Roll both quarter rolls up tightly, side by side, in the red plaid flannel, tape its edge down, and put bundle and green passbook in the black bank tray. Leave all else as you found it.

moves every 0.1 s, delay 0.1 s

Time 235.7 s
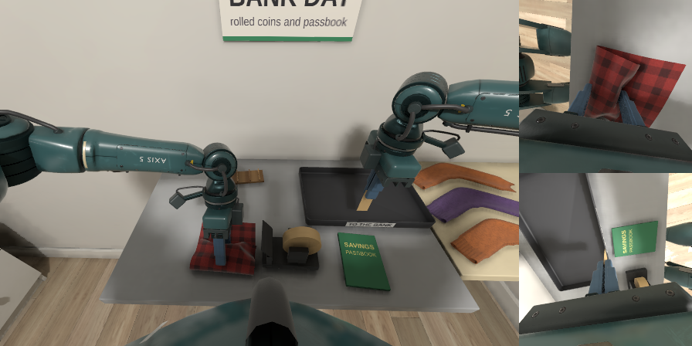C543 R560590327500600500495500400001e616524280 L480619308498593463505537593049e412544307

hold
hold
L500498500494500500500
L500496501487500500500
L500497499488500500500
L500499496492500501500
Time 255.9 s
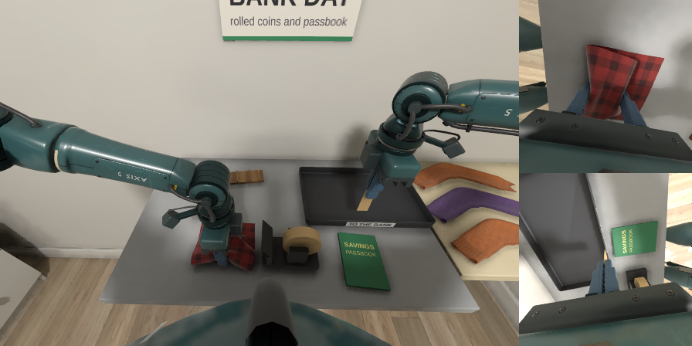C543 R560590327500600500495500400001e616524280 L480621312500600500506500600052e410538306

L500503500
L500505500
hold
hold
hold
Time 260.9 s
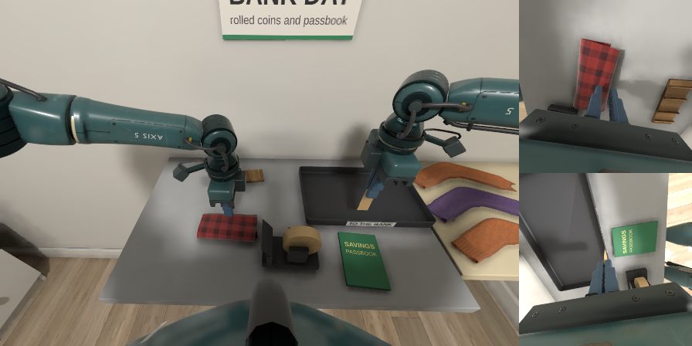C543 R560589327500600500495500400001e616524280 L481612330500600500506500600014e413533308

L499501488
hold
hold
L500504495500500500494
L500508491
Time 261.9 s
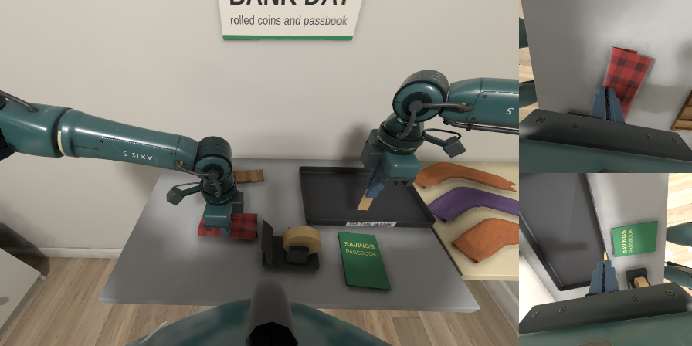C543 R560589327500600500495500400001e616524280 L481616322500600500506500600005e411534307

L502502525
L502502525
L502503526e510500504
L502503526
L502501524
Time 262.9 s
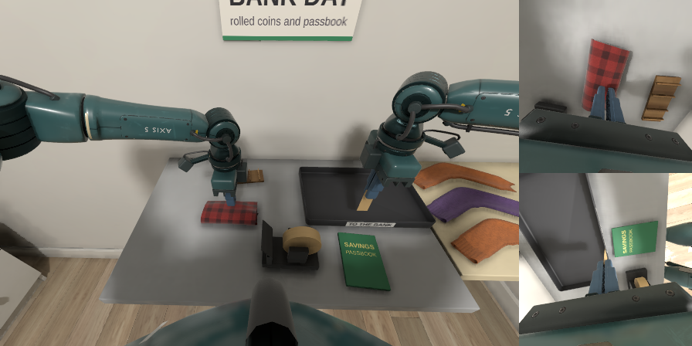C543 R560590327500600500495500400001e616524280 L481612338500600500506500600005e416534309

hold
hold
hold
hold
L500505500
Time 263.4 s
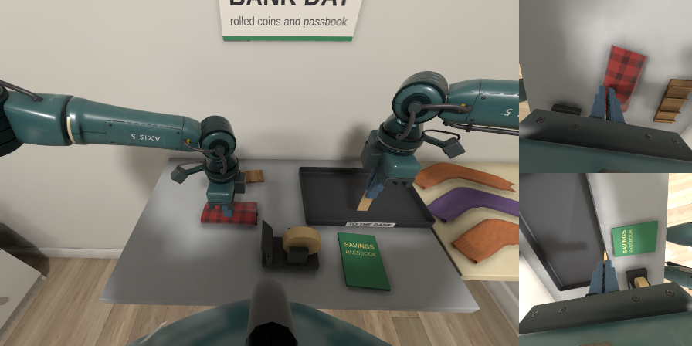C543 R560590327500600500495500400001e616524280 L481611331500600500505500600005e413533308

L500510500
L500513500
L500512502
L501508509
L502503517
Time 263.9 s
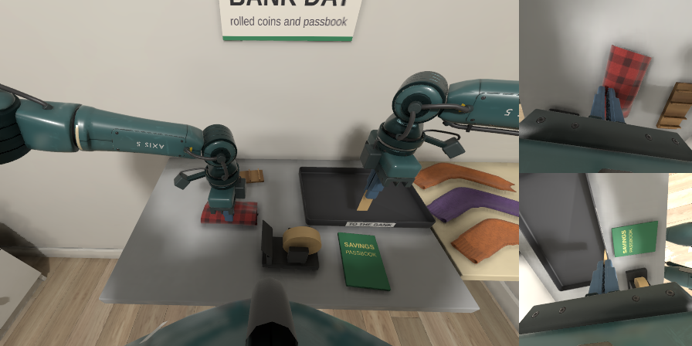C543 R560590327500600500495500400001e616524280 L481616332500600500506500600005e414535308

L502502521
L502502522
L501502522
L501502521
L501502522500500499500
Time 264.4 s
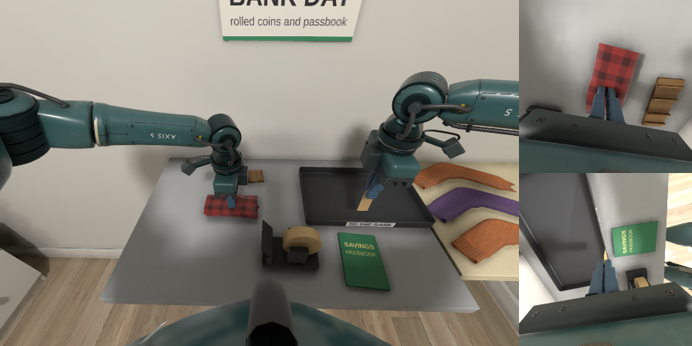C543 R560590327500600500495500400001e616524280 L482616343500600500506500600005e418537310

L501501520
L501495513
L500488505500501500540
L500488499500500500540
L500494497500500500540
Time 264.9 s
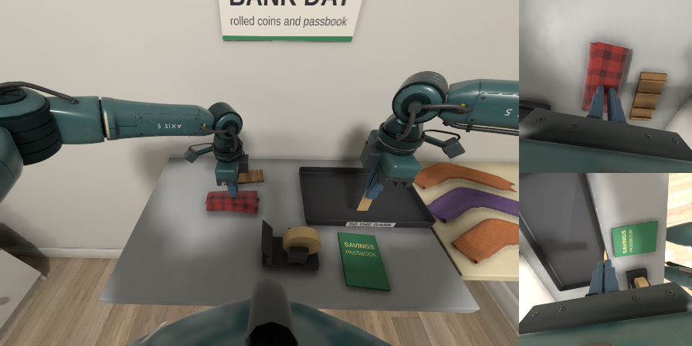C543 R560590327500600500495500400001e616524280 L482613349500600500506500600013e421537310

L500498497500500500540
L500499497500500500540
L499499496500500500540
L499499496500500500540
L500498496500500500532
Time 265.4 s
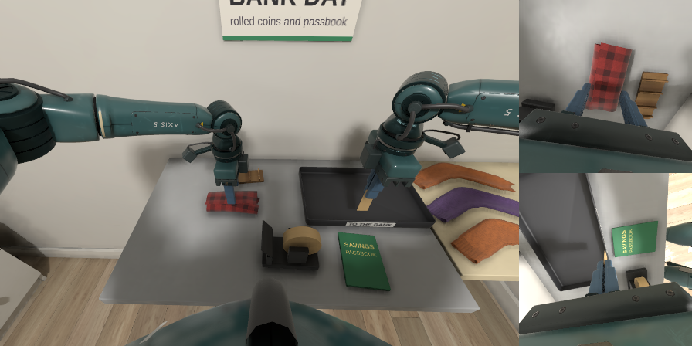C543 R560590327500600500495500400001e616524280 L482612347500600500506500600058e420536310

L500498497
L500499498
hold
hold
hold
L500512501e503502501
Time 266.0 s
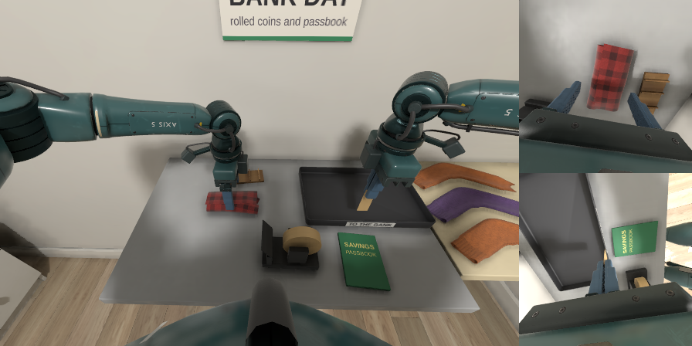C543 R560590327500600500495500400001e616524280 L482611346500600500506500600086e419536310

L500523501
L500527500
L500521498
L500511494
L500500491
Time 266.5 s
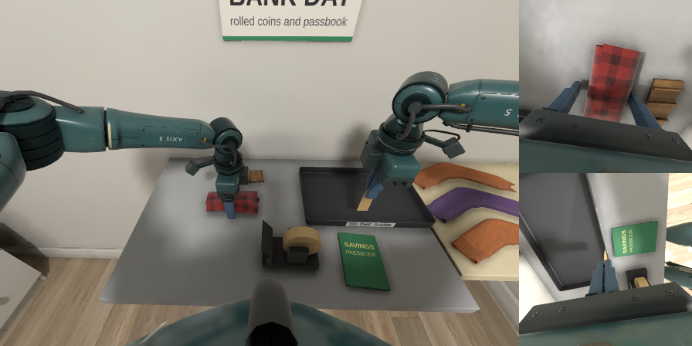C543 R560590327500600500495500400001e616524280 L482621346500600500506500600086e421540310

L499494491
L499493491
L500492493
L500491494
L500486498
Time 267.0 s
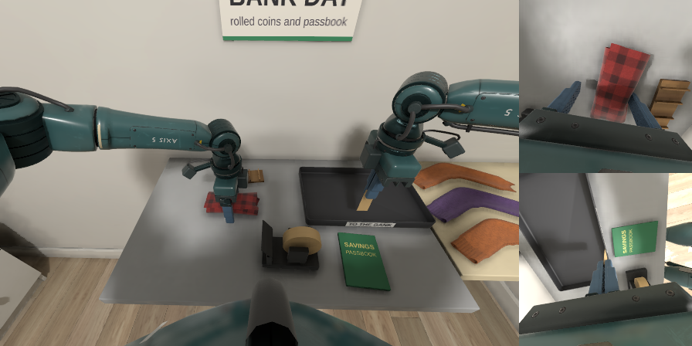C543 R560590327500600500495500400001e616524280 L482618341500600500506500600086e418537309

L500482502500500500480
L501485512
L501493518
L501498515
hold
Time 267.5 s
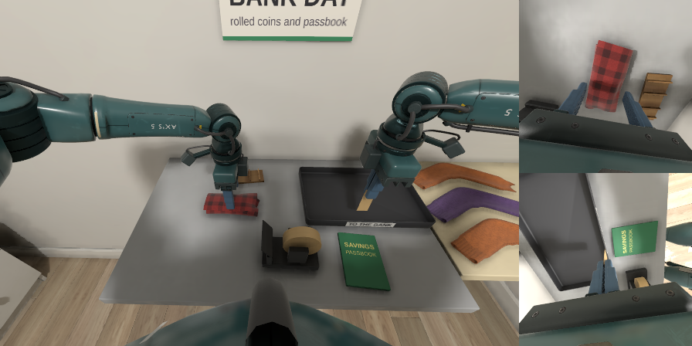C544 R560590327500600500495500400001e616524280 L482612346500600500506500600066e419535310

hold
hold
L500509497500500500509
L500518495
L500524495
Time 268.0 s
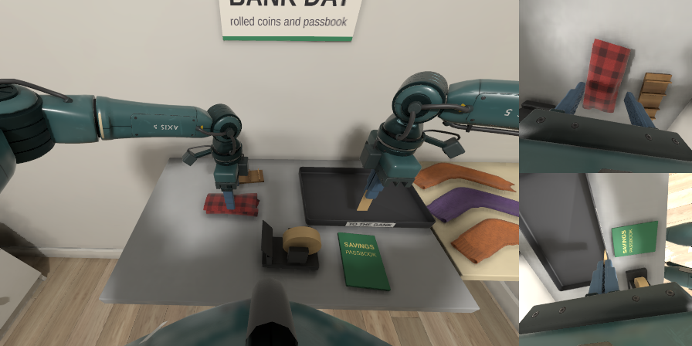C543 R560590327500600500495500400001e616524280 L482615346500600500506500600075e419536310

L500523498
L500516500
hold
L500499502499500500500
L500497502497500500493
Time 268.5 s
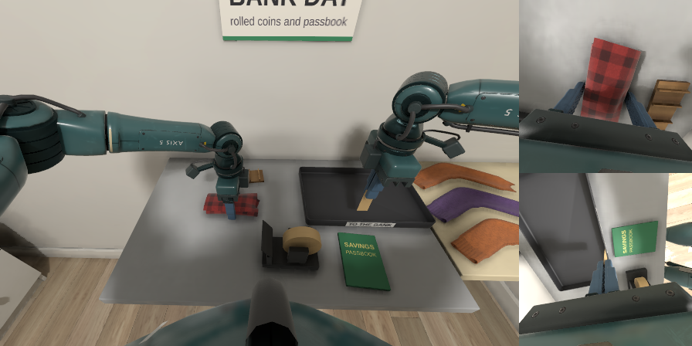C543 R560590327500600500495500400001e616524280 L482622345500600500506500600075e420541310

L500497502496500500500
L500497501496500500492
L501497501495500500500
L500497502495500501495
L500497502494500501500
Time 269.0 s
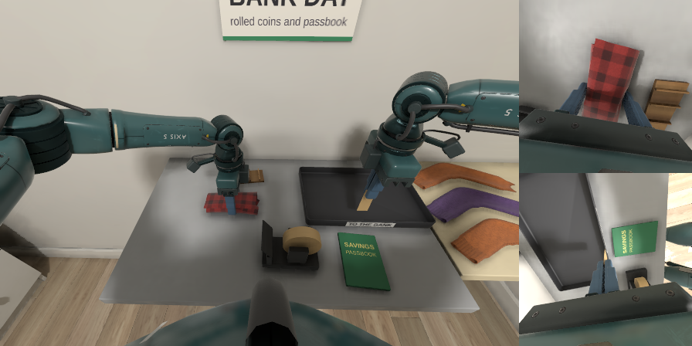C543 R560590327500600500495500400001e616524280 L482621346500600492506508599060e422541311

L500498502495500500500
L500499501496500500500
hold
hold
L500500500501500500495
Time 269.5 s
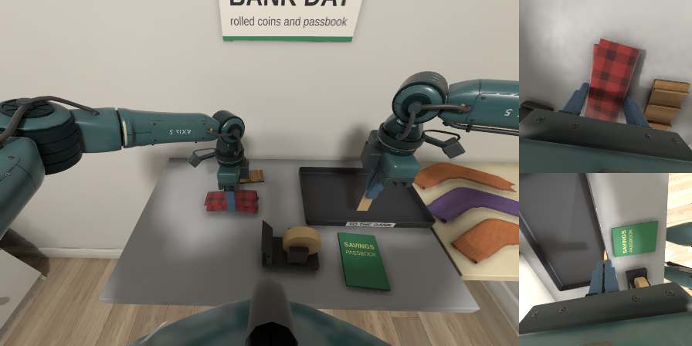C543 R560590327500600500495500400001e616524280 L482620347499599485506515599059e425542311

hold
L500500500500500500500
hold
hold
hold
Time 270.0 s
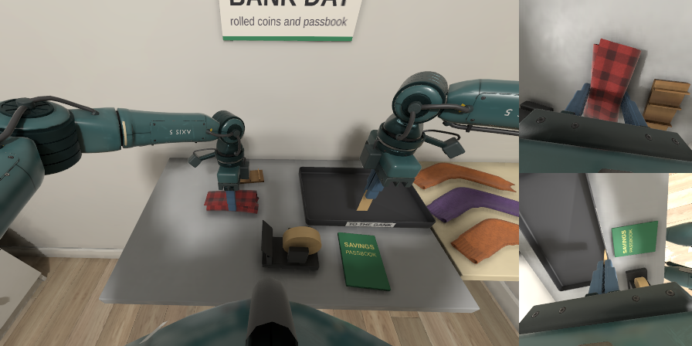C543 R560590327500600500495500400001e616524280 L482620347499599486506514599054e425542311

L500500500500500500494
hold
hold
hold
L499501495
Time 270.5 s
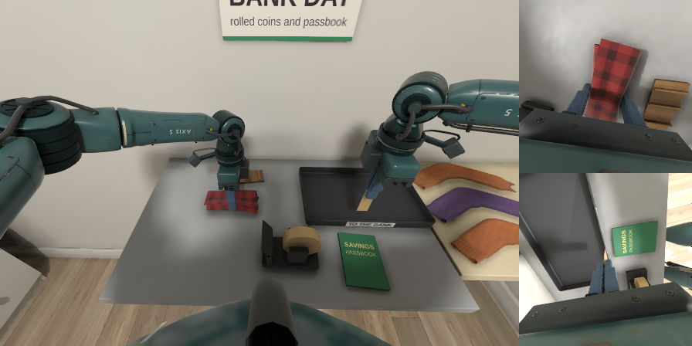C543 R560590327500600500495500400001e616524280 L482620347499599486506514599052e425542312

L499501485
L498501477
L498501474
L498501477e489493497
L499501482
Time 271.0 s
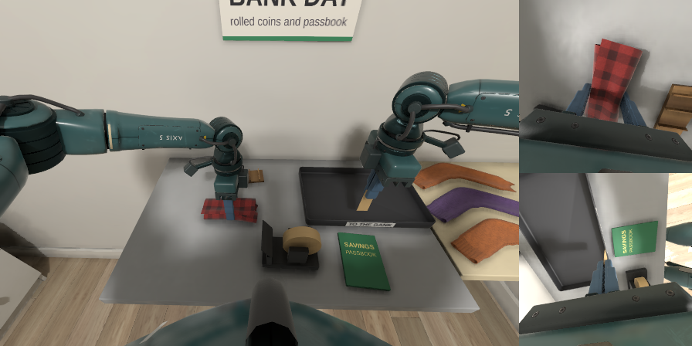C543 R560590327500600500495500400001e616524280 L481620338500599486506514599052e420541310

L500501488500500500522
hold
hold
hold
hold
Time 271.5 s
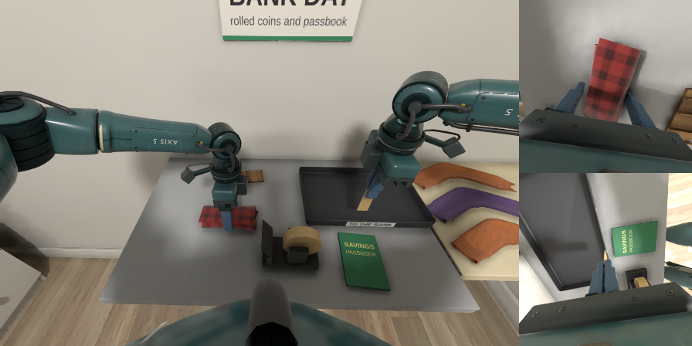C543 R560590327500600500495500400001e616524280 L481620334500599486506514599074e418539310

hold
L500496500502500500500
L500488500506500500500
L499482501509500500500
L500480501510500500500
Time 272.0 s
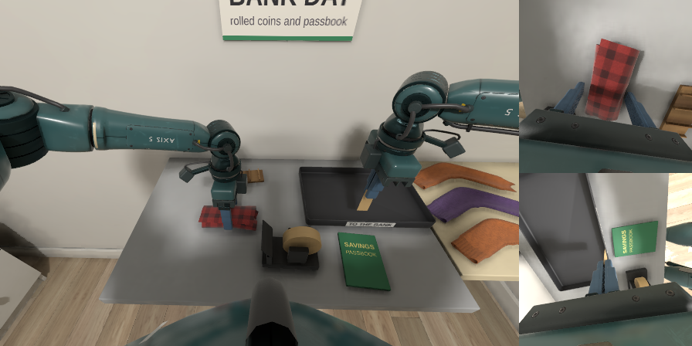C544 R560590327500600500495500400001e616524280 L481617334500600491506509599074e417538309

L500484501507500500500
hold
L500499500501500500500
L500500500
hold
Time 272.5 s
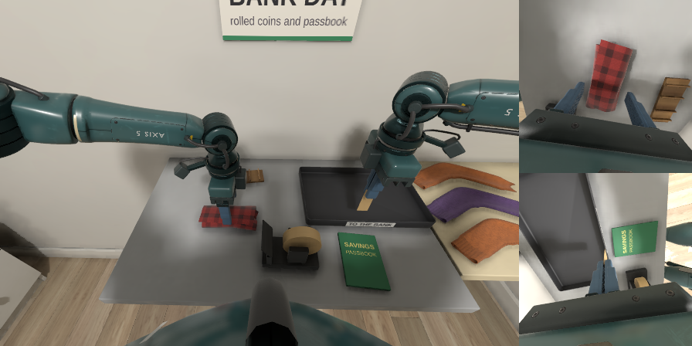C544 R560590327500600500495500400001e616524280 L481612334500600500506500600074e415533308

L500500501500500500460
L500501503500500500460
L500501505500500500460
L501501506499500500460
L501501506500500500460
L500501506500500500461
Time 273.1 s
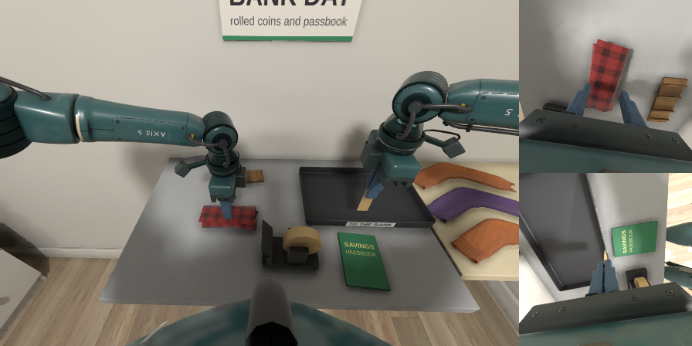C543 R560590327500600500495500400001e616524280 L481612336500600500506500600047e415533308

L500500506
L500500506
L500505504
L500513502
L500515496
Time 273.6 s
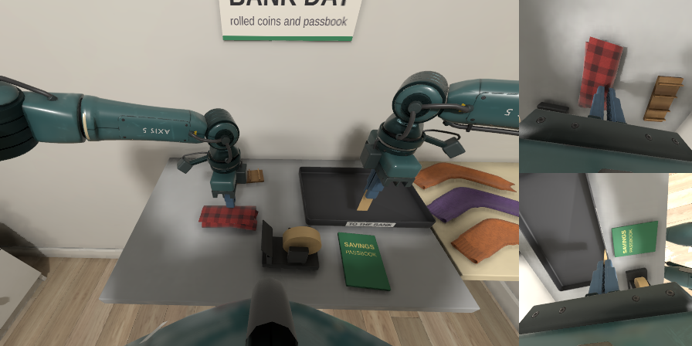C543 R560590327500600500495500400001e616524280 L481612339500600500506500600006e416534309

L499508487
L499502481
L499502478
L498502478
L498502477
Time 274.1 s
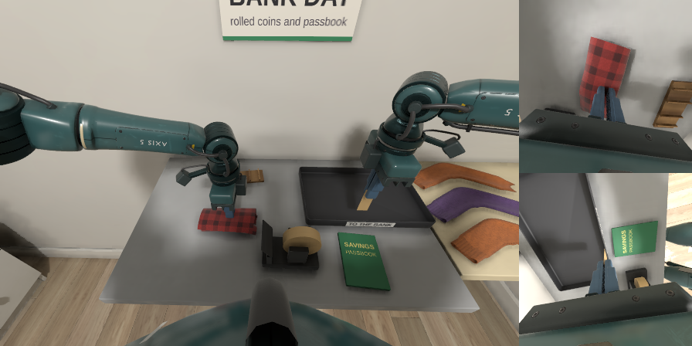C543 R560590327500600500495500400001e616524280 L481616333500600500506500600006e414535308

L498502478
L498502478
L498502478
L498502478e496496498
L498498481
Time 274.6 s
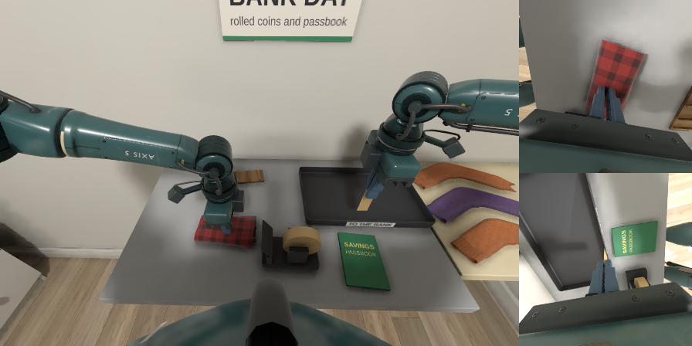C543 R560590327500600500495500400001e616524280 L481616321500600500506500600006e411535307

L498490487
L498487486
L498491477
L499497476
L499499487
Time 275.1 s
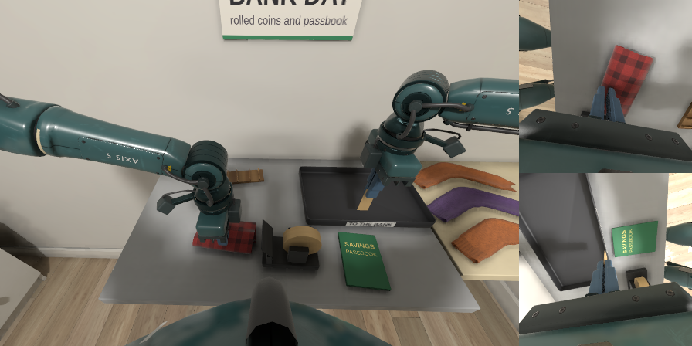C543 R560589327500600500495500400001e616524280 L480612312500600500506500600006e409531305

hold
hold
hold
L502500519
L503502535
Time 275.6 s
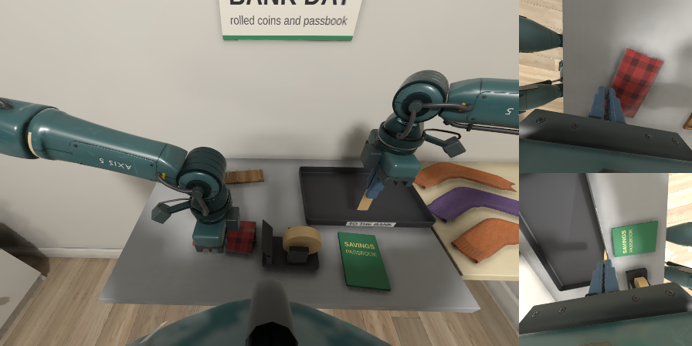C543 R560589327500600500495500400001e616524280 L480612308500600500506500600006e408531305

L502509530
L501515515
L501512512
L501505517
L500504520e507500503
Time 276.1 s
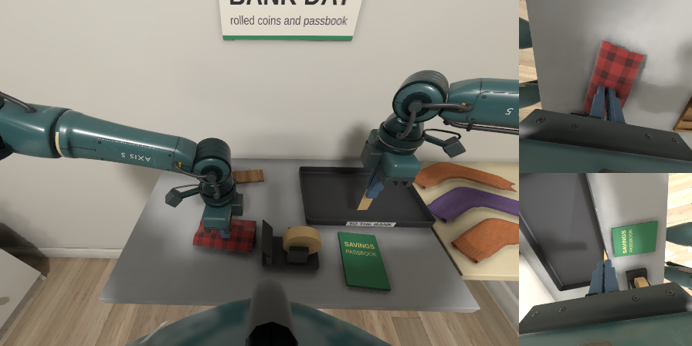C543 R560589327500600500495500400001e616524280 L481615321500600500506500600006e411534307

L501502522
L502502522
L502502522
L501503522
L501501520
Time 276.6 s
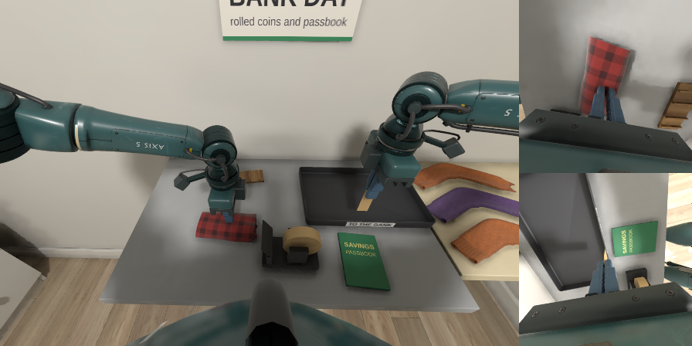C543 R560590327500600500495500400001e616524280 L481616332500600500506500600006e414535308

L501494512
L500486502
L499485485
L498491472
L498498477
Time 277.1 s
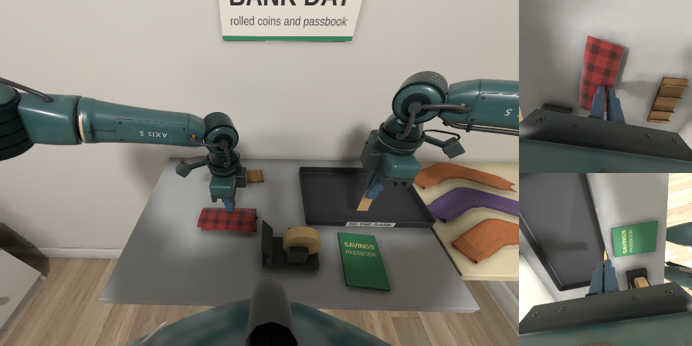C543 R560590327500600500495500400001e616524280 L481612335500600500506500600006e415534308

hold
L500500499
hold
L501500501
L501504510
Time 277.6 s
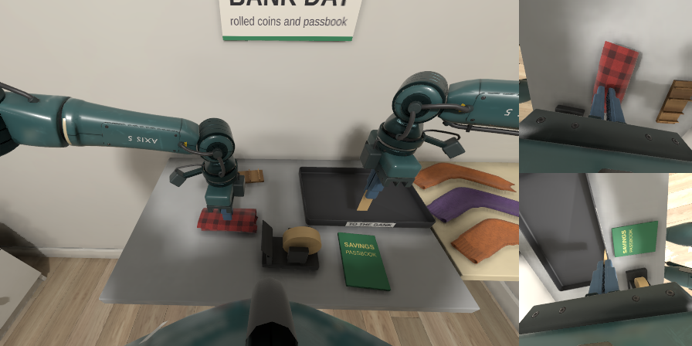C543 R560590327500600500495500400001e616524280 L481611329500600500506500600006e412533307

L501508517
L501512514
L500513505
L500509492
L499503483e496496498
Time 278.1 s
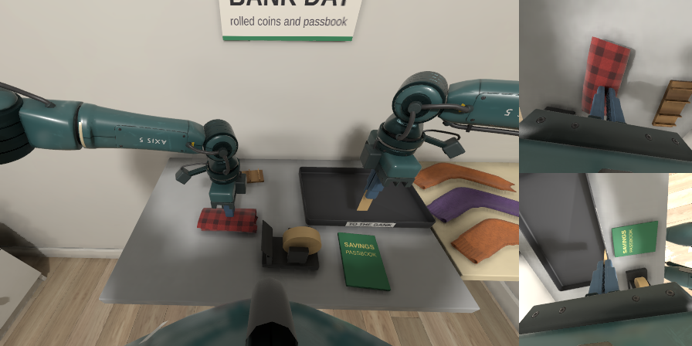C544 R560590327500600500495500400001e616524280 L481616334500600499506501600006e415536308

L498502478
L498502477
L498502477
L498500478
L498493484
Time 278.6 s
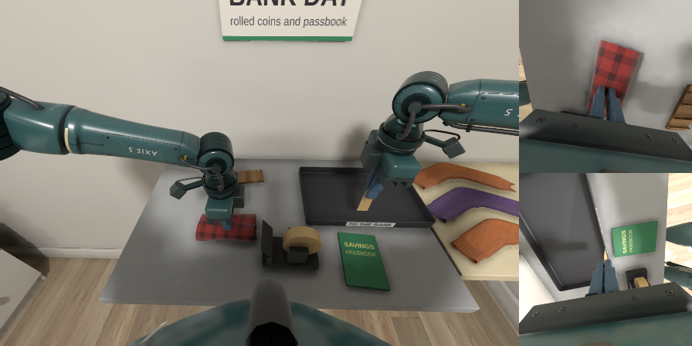C543 R560590327500600500495500400001e616524280 L481616324500600500506500600006e412534307

L499485489
L499486482
L498494472
L498499478
L499500491
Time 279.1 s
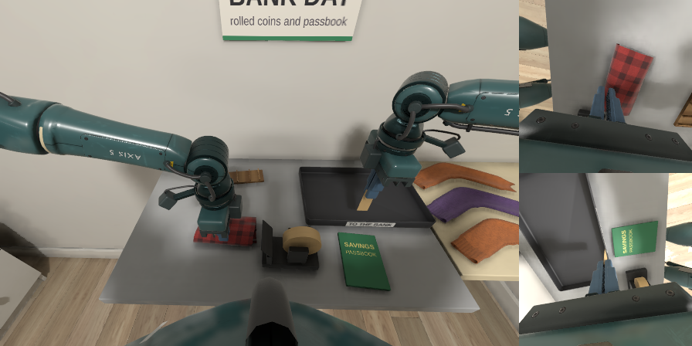C543 R560590327500600500495500400001e616524280 L480612314500600500506500600006e409531306

hold
hold
L501502513
L502504525
L502510522
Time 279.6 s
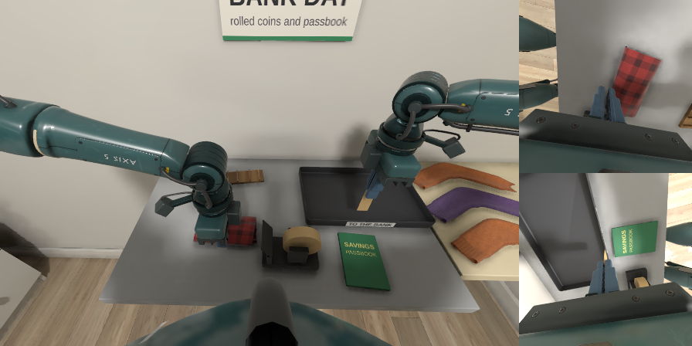C543 R560590327500600500495500400001e616524280 L480612313500600500506500600006e409532306

L501515509
L500512496e501503501
L499504488e498498499
L498502483e499498499
L498503483
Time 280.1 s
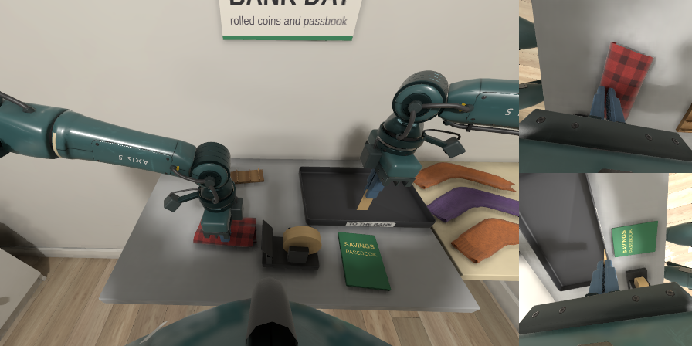C543 R560589327500600500495500400001e616524280 L480616316500600500506500600006e411533306

L499505483
L499507483
L499506484
L499504483
L499502482
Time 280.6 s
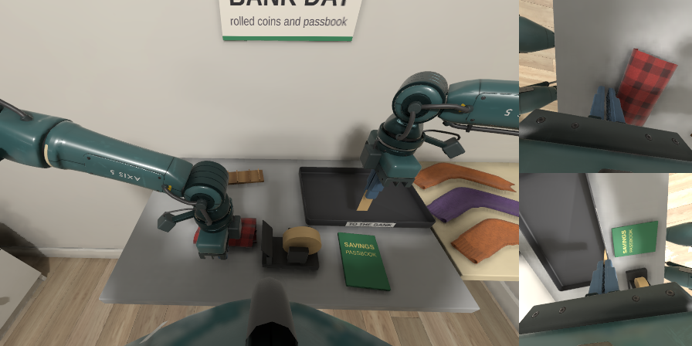C543 R560590327500600500495500400001e616524280 L480619308500600500506500600006e410535306

L499499484
L499491490
L500483497
L500481506
L501484514
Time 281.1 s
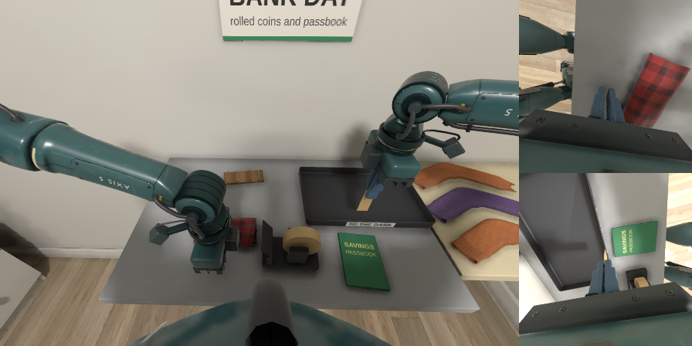C543 R560590327500600500495500400001e616524280 L479616301500600500506500600006e409534306

L501491524
L502497530
L502500521
L501500508
hold
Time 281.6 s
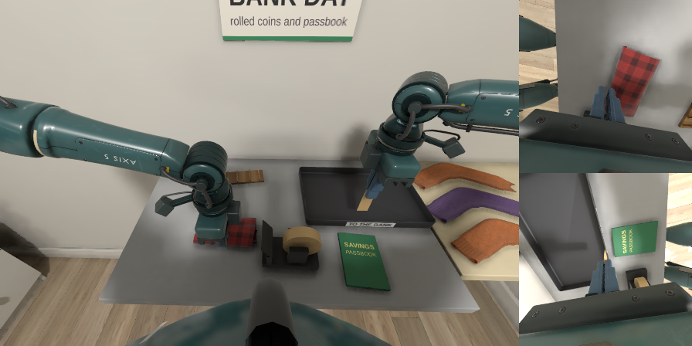C544 R560590327500600500495500400001e616524280 L480612312500600499506501600006e409532305

hold
L500501504500500500540
L500501509500500500540
L501501511500500500540
L501500510500500500540e502498501
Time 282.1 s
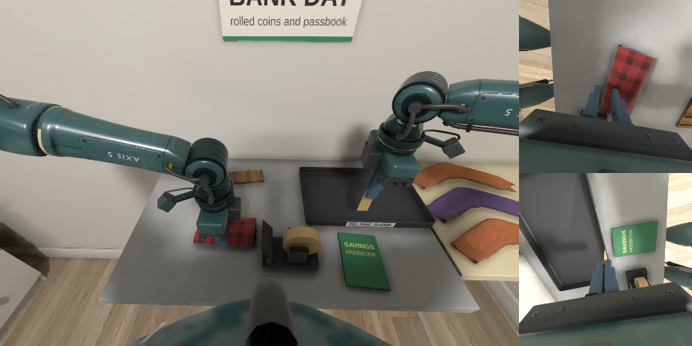C543 R560590327500600500495500400001e616524280 L480612315500600499506501600025e409532306

L501500510500500500540e502498501
L501500510501500500540e503497501
L501501510500500500538
L501501511
L501500511500500500500
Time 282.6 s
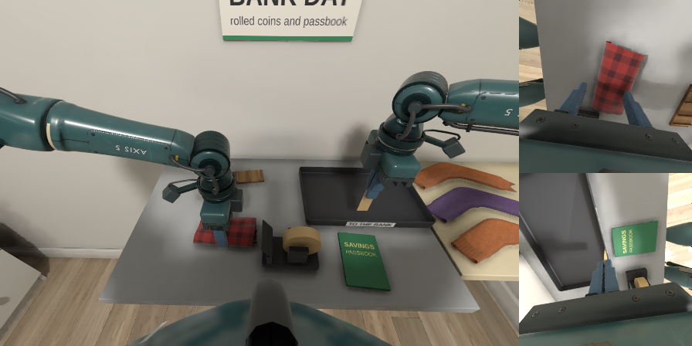C543 R560590327500600500495500400001e616524280 L480612320500600499506501600070e411531306

L501502510
L500510506
L500519502
L500524500
L501522500
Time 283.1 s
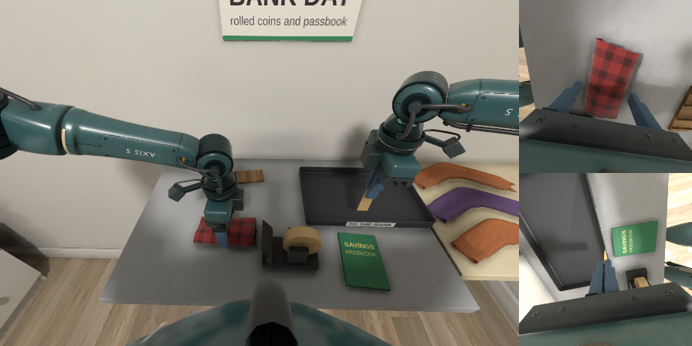C543 R560590327500600500495500400001e616524280 L481618323500600500506500600085e413535307

L500514501
L500505503500500500495
L500500504
L500500503500500500490
L500499503497500500500
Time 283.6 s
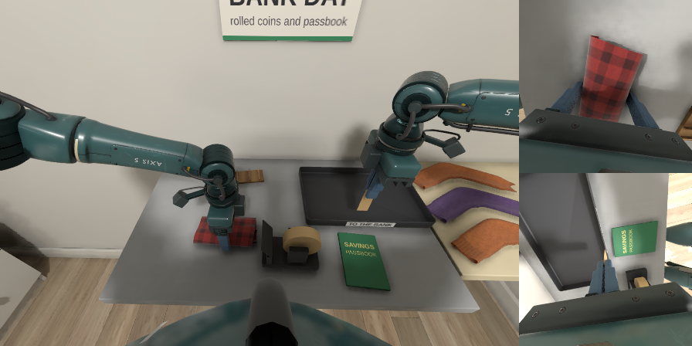C543 R560590327500600500495500400001e616524280 L481622324500600499506501600076e413537308

L500497503494500500493
L501496503492500500500
L501497502491500500495
L501497502490500501500
L500498502491500501500
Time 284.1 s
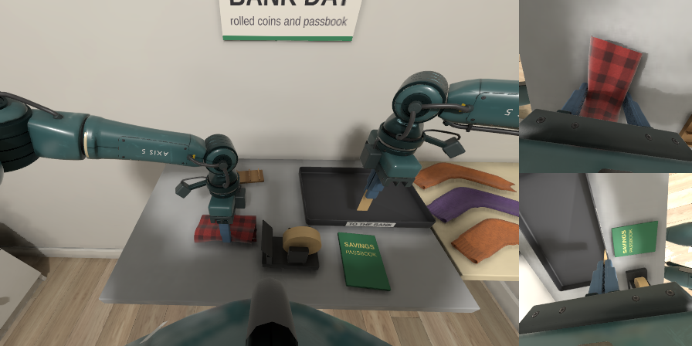C543 R560590327500600500495500400001e616524280 L481621326500599487506513599061e415539308

L500498502494500500500
hold
L500500500
L500500500500500500496
hold
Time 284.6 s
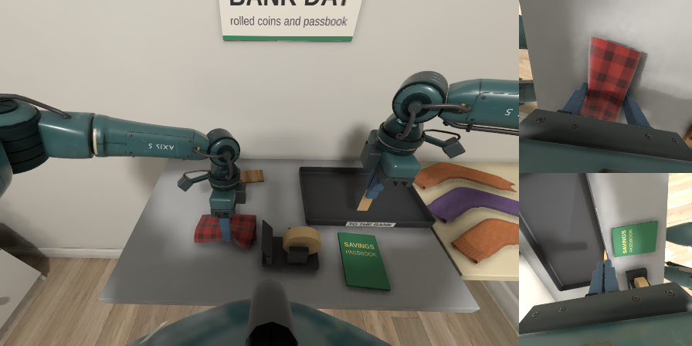C543 R560590327500600500495500400001e616524280 L481620326499598480506520598061e416540309

L500500500
hold
L500500500501500500497
hold
L500500500500500500500
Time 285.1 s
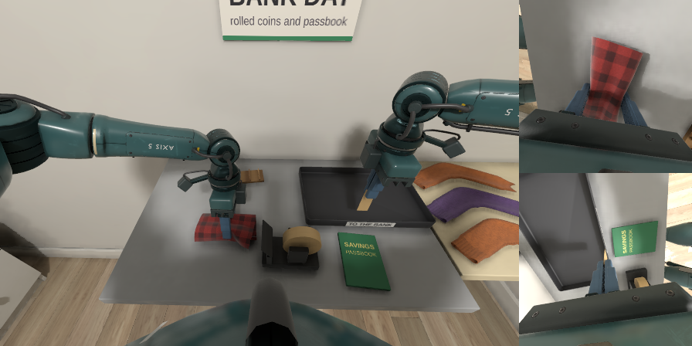C543 R560590327500600500495500400001e616524280 L481620326499598481506519598054e416540309

hold
hold
L500500498502500500500
L500500495503500500506
L499500494504500500500
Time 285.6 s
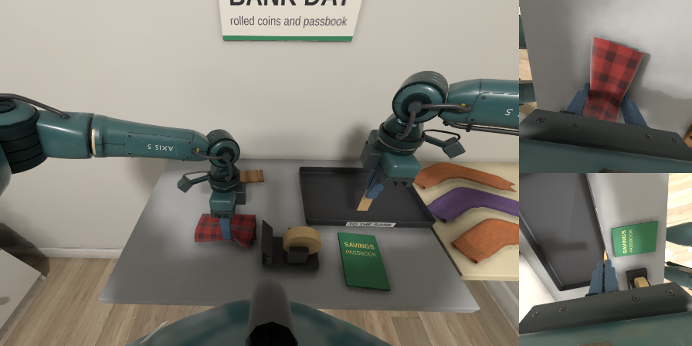C544 R560590327500600500495500400001e616524280 L481620326499598482506518598054e416540309

L499500494503500500515
L499500495503500500500
L500499496503500500516
L500493498508500500500
L500486499513500499500e492483496
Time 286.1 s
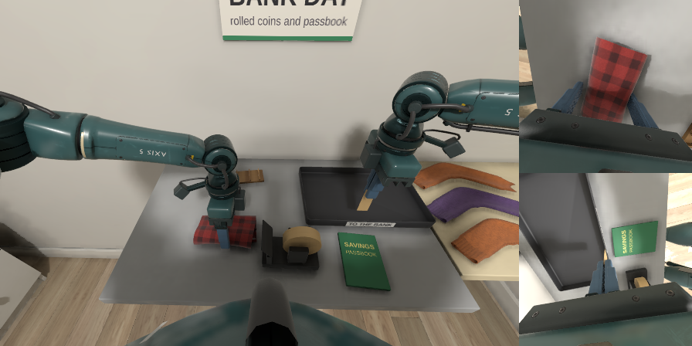C543 R560590327500600500495500400001e616524280 L481620323499599489506511599083e414538308

L499479500510500499500e494481496
L499477500504500500500
L500485500
hold
hold
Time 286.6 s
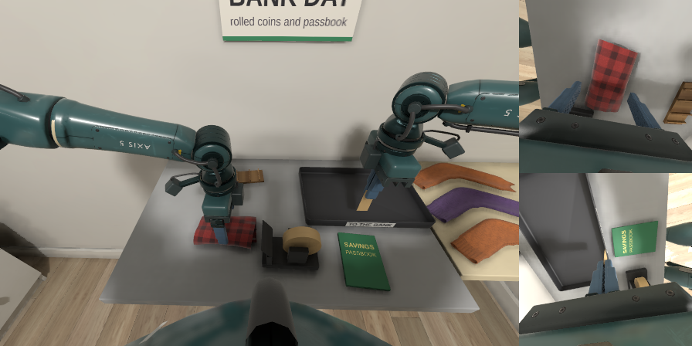C543 R560590327500600500495500400001e616524280 L481611323500600500506500600085e411531306

hold
L500500500500500500460
L500501500500500500460
L500501500500500500460
L500502500500500500460
L500501500500500500460
L500501500500500500460
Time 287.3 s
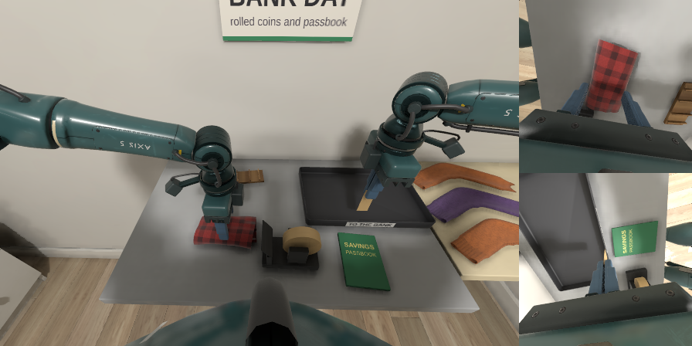C543 R560590327500600500495500400001e616524280 L481612323500600500506500600057e411531306

L500501500500500500460
L500502499
hold
L500502500
L500509500
